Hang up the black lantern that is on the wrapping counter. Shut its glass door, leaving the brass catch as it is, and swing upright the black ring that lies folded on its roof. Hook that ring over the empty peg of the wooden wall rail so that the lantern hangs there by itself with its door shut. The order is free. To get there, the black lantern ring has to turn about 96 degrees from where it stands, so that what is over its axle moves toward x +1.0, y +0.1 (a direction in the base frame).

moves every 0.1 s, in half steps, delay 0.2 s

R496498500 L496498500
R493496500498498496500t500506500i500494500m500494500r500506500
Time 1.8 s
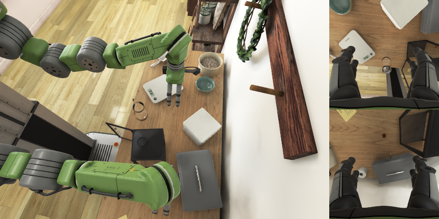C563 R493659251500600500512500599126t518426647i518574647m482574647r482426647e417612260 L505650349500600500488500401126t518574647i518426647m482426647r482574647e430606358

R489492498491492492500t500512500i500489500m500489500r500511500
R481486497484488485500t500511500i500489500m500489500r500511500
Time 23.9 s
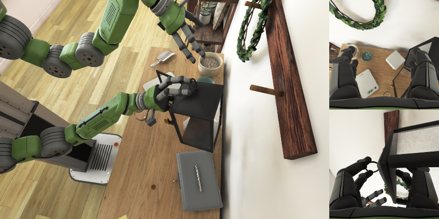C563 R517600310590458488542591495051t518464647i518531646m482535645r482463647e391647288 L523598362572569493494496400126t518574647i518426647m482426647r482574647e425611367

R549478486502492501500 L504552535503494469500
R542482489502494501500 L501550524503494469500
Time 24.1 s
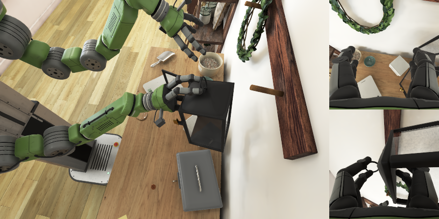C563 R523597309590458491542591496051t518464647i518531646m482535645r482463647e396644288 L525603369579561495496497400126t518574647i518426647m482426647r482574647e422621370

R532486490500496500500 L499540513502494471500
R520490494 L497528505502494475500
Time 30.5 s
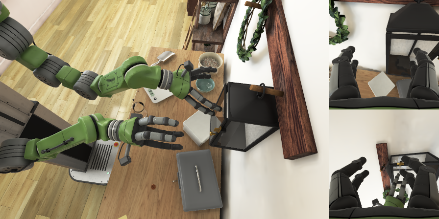C563 R503602279597482484519598505080t518452646i518548647m482547646r482453647e369635274 L535615322594534496496500400126t518575646i518426647m482426647r482574647e415636346

hold
Lt502497501
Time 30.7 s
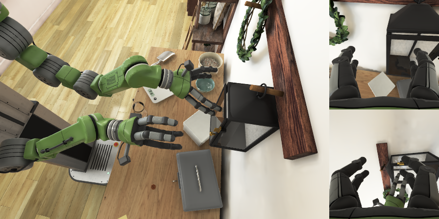C563 R502601279597482484519598505080t518452646i518548647m482547646r482453647e369635274 L535615323594534496495500400126t518576646i518426647m482426647r482574647e415636346

R498500499
L498498499t502496501
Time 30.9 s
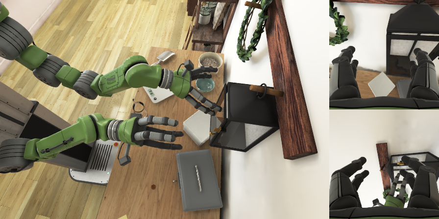C563 R503602279597482484519598505080t518452646i518548647m482547646r482453647e370635274 L535615323594534495495500400126t518576646i518426647m482426647r482574647e415636346

L493498500
L482498503
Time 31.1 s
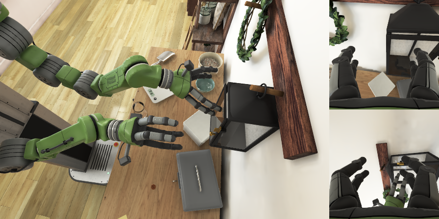C563 R503602279597482484519598505080t518452646i518548647m482547646r482453647e370635274 L535615323594534495495500400126t518576646i518426647m482426647r482574647e415636346

L471500508t501498501
L456498517t499501500
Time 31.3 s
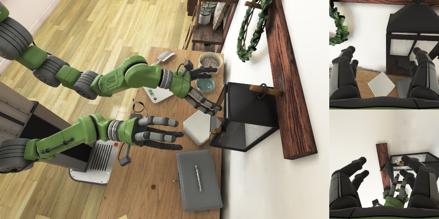C563 R503602279597483484519598505080t518452646i518548647m482547646r482453647e370635274 L534615323594534496495500400126t519573647i518426647m482426647r482574647e415637346

L440496528
L433496538
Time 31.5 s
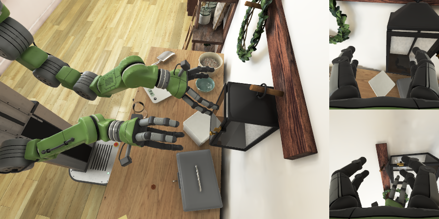C563 R503602279597483484518598505080t518452646i518548647m482547646r482453647e369635274 L532615323594534496496500400126t520572647i518426647m482426647r482574647e414638346

L436498542t500501500
L448500538
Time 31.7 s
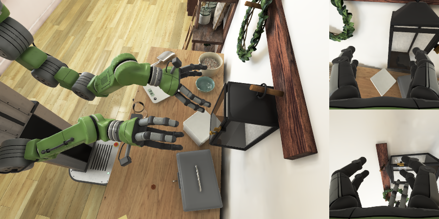C563 R503602279597483484519598505080t518452646i518548647m482547646r482453647e369635274 L525615327594534496496500400126t519573647i518426647m482426647r482574647e410641348

L463500529
L479500518
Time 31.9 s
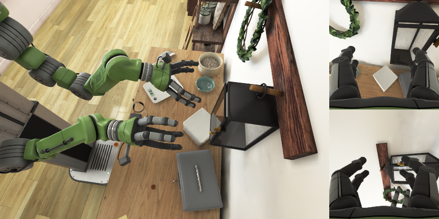C563 R502602279597482484519598505080t518452646i518548647m482547646r482453647e369635274 L518615331594534496496500400126t519574647i518426647m482426647r482574647e406644350

hold
hold
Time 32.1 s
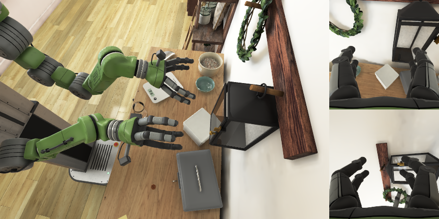C563 R503602279597482484519598505080t518452646i518548647m482547646r482453647e369635274 L515615334594534496496500400126t519574647i518426647m482426647r482574647e403646352

hold
L496496500
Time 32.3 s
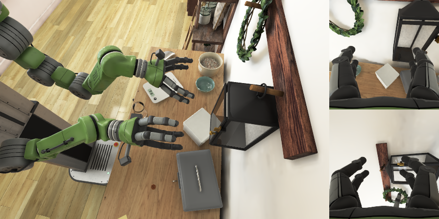C563 R503602279597483484519598505080t518452646i518548647m482547646r482453647e369635274 L515615334594534496496500400126t519574647i518426647m482426647r482574647e402647353

hold
hold
hold
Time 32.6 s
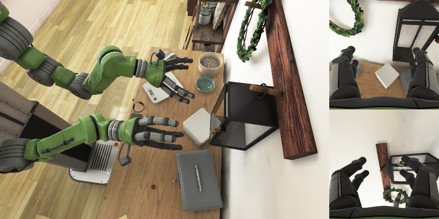C563 R503602279597483484519598505080t518452646i518548647m482547646r482453647e369635274 L515615334594534496496500400126t519574647i518426647m482426647r482574647e402647352

hold
hold
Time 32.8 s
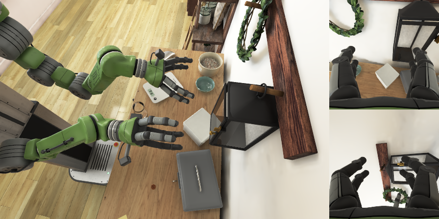C563 R503602279597482484519598505080t518452646i518548647m482547646r482453647e369635274 L515615334594534496496500400126t519574647i518426647m482426647r482574647e402647352

hold
hold
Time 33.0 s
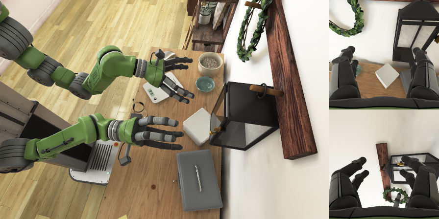C563 R503602279597483484519598505080t518452646i518548647m482547646r482453647e369635274 L515615334594534496496500400126t519574647i518426647m482426647r482574647e402647352

hold
hold
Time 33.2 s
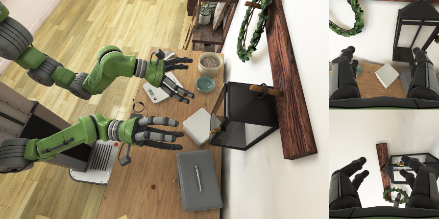C563 R503602279597483484519598505080t518452646i518548647m482547646r482453647e369635274 L515615334594534496496500400126t519574647i518426647m482426647r482574647e402647352

hold
hold
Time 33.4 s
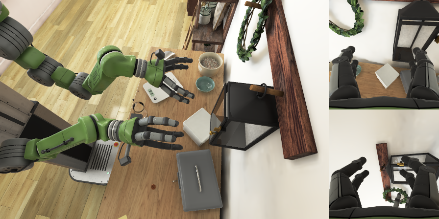C563 R503602279597483484519598505080t518452646i518548647m482547646r482453647e369635274 L515615334594534496496500400126t519574647i518426647m482426647r482574647e402647352

done
